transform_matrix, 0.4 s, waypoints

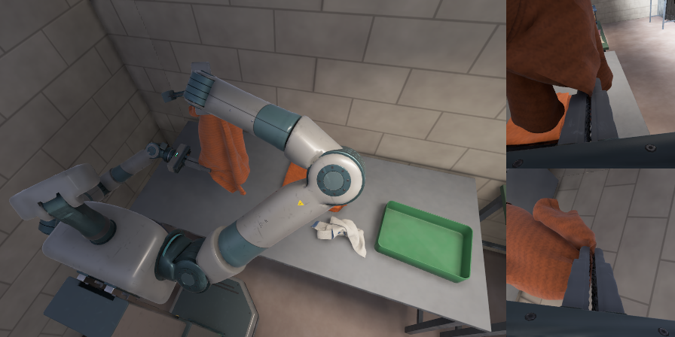R 537 -78 822, 67 48 -56, 57 15 81, 4. L 499 -8 406, 1 -98 -18, -100 -1 0, 3. Base. Camera -42 -505 1342, 52 27 -81, 33 -94 -10
right matrix: -0.476 0.570 0.670 0.537 0.862 0.151 0.484 -0.078 0.174 0.808 -0.563 0.822; gripper: 0.004
left matrix: 0.001 -1.000 0.006 0.499 -0.179 -0.006 -0.984 -0.008 0.984 -0.001 -0.179 0.406; gripper: 0.003
base: 0.000 0.000 0.000

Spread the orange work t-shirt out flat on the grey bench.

right matrix: -0.666 0.371 0.647 0.534 0.746 0.371 0.554 -0.134 -0.035 0.851 -0.524 0.789; gripper: 0.000
left matrix: -0.003 -0.999 0.032 0.504 -0.278 -0.030 -0.960 0.066 0.961 -0.011 -0.278 0.475; gripper: 0.000
